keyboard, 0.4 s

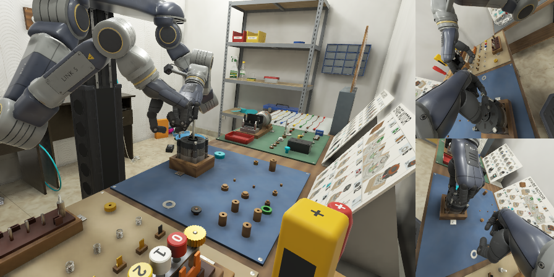R -78 178 548, 0 100 1, 93 0 38, 9, tips 18 30 106, 17 64 108, 6 43 74, -10 40 66, -21 39 59. L -70 200 681, -5 99 -9, 22 10 97, 0, tips 17 -37 106, 19 -52 108, 7 -44 69, -10 -42 61, -21 -40 55. Base. Camera 332, 2 32 95, 100 -6 0

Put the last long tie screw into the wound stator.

L> a1 f3 w1 k1 j2
